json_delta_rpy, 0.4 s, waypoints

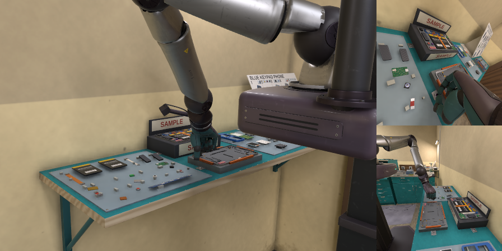R 444 -47 27, -1 0 -100, 56 -83 -1, 0, tips 17 36 107, 19 54 108, 7 44 64, -10 42 57, -21 41 52. Base. Camera -255 677 355, 70 -68 -21, -69 -72 3

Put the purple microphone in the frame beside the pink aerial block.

{"arm": {"position": {"x": -28.8, "y": -66.9, "z": -2.1}, "rotation": {"roll": 0.0, "pitch": -0.5, "yaw": 10.5}, "thumb": {"thumb_x": 0.8, "thumb_y": 4.7, "thumb_z": -2.2}, "index": {"index_x": 0.5, "index_y": -3.8, "index_z": -2.1}, "middle": {"middle_x": 0.0, "middle_y": 0.0, "middle_z": -0.1}, "ring": {"ring_x": -0.5, "ring_y": -0.5, "ring_z": 0.4}, "little": {"little_x": 0.5, "little_y": 0.0, "little_z": 0.0}}, "base": {"forward": -0.1, "left": 0.1, "turn_left": 0.0}}
